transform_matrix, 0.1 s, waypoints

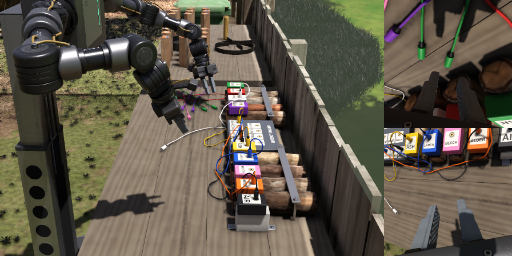R 477 -401 1145, 33 41 -85, 33 -89 -30, 27. L 533 468 930, 30 -36 -88, 78 63 0, 27. Base. Camera 589 -1634 1701, -6 91 -42, 100 7 0
right matrix: 0.883 0.331 0.333 0.477 0.179 -0.893 0.413 -0.401 0.434 -0.305 -0.848 1.145; gripper: 0.027
left matrix: -0.557 0.775 0.298 0.533 0.684 0.632 -0.365 0.468 -0.471 0.001 -0.882 0.930; gripper: 0.027
base: 0.000 0.000 0.000

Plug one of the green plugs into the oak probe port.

right matrix: 0.881 0.328 0.341 0.478 0.174 -0.895 0.411 -0.401 0.440 -0.303 -0.845 1.145
left matrix: -0.524 0.766 0.373 0.542 0.625 0.643 -0.442 0.457 -0.578 0.001 -0.816 0.895
base: 0.000 0.000 -0.001
